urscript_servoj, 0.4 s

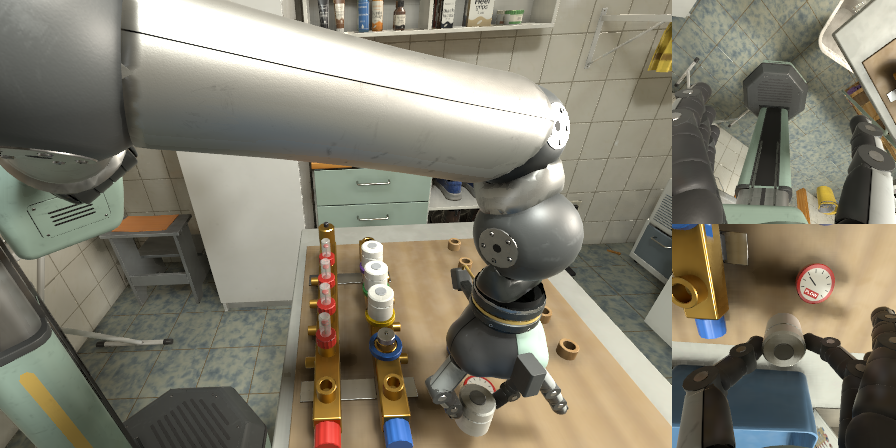R joints 26 115 -48 89 -70 23 113, 274 -715 94, 0 0 -100, 81 -58 1, 33, tips 0 -26 144, 23 85 142, 0 24 146, -23 88 141. L joints 136 6 -106 106 -65 41 -77, 408 -47 239, 0 0 -100, 0 -100 0, 126, tips 0 76 145, 23 -74 147, 0 -74 147, -23 -74 147. Torso joints 737. Base. Camera 6 -770 482, 60 61 -52, 69 -72 -4
servoj([0.4517, 2.0151, -0.8427, 1.5597, -1.2171, 0.3948, 1.9801]) # right
rq_move(189) # right
set_thumb([0.000, -0.026, 0.144]) # right
set_index([0.023, 0.085, 0.142]) # right
set_middle([0.000, 0.024, 0.146]) # right
set_ring([-0.023, 0.088, 0.141]) # right
servoj([2.3800, 0.0976, -1.8421, 1.8540, -1.1408, 0.7198, -1.3368]) # left
rq_move(0) # left
set_thumb([0.000, 0.076, 0.145]) # left
set_index([0.023, -0.074, 0.147]) # left
set_middle([0.000, -0.074, 0.147]) # left
set_ring([-0.023, -0.074, 0.147]) # left
set_torso([0.737])
set_base([0.000, 0.000, 0.0000])

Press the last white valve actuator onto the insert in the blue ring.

servoj([0.4707, 2.1525, -0.7598, 1.8521, -1.2128, 0.4304, 2.2913]) # right
rq_move(218) # right
set_thumb([0.000, -0.005, 0.137]) # right
set_index([0.023, 0.082, 0.144]) # right
set_middle([0.000, -0.007, 0.133]) # right
servoj([2.3799, 0.0959, -1.8421, 1.8523, -1.1407, 0.7198, -1.3367]) # left
set_base([0.000, 0.000, -0.0002])
